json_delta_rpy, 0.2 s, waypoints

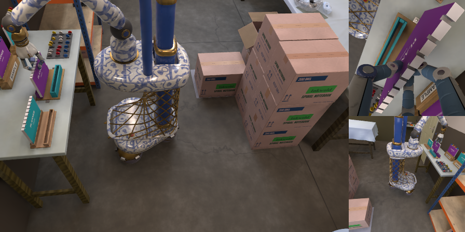R 496 118 943, -4 0 -100, 100 1 -4, 5, tips 0 -15 145, 5 7 142, -5 7 142. Base. Camera -19 1178 1915, -12 -58 -80, -99 12 6

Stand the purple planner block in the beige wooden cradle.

{"arm": {"position": {"x": 20.9, "y": -35.0, "z": -2.8}, "rotation": {"roll": -0.7, "pitch": -2.0, "yaw": -0.1}, "grip": 0.17, "thumb": {"thumb_x": 0.0, "thumb_y": 28.9, "thumb_z": -19.0}, "index": {"index_x": -25.0, "index_y": -18.0, "index_z": -23.1}, "middle": {"middle_x": 25.1, "middle_y": -18.0, "middle_z": -24.0}}, "base": {"forward": -0.2, "left": -0.2, "turn_left": 0.0}}
